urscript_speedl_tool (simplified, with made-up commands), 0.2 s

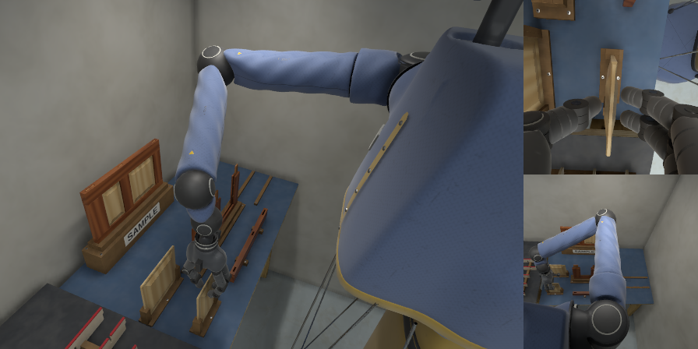R -75 805 555, 0 100 0, 94 0 -33, 21, tips 0 -22 175, 15 21 177, -15 23 177. Base. Camera 972, 6 58 81, 99 -11 0

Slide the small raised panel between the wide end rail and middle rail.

speedl(in_tool([0.000, -0.003, 0.076, 0.00, 0.00, 0.00]), a=5)
rq_move(225)
set_thumb([0.000, 0.021, -0.002])
set_index([0.000, -0.016, 0.000])
set_middle([0.000, -0.015, 0.001])
set_base([0.000, 0.000, 0.00])
